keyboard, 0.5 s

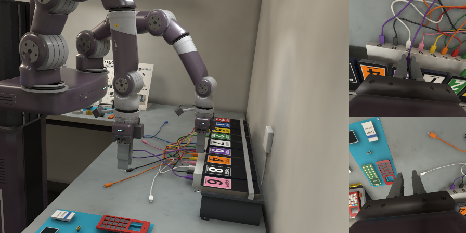R -110 384 885, 0 100 0, 15 0 99, 25. L 125 424 1150, 1 100 0, 14 0 99, 12. Base. Camera 523, 2 26 96, 100 -8 0

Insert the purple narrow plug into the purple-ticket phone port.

L> d3 x12
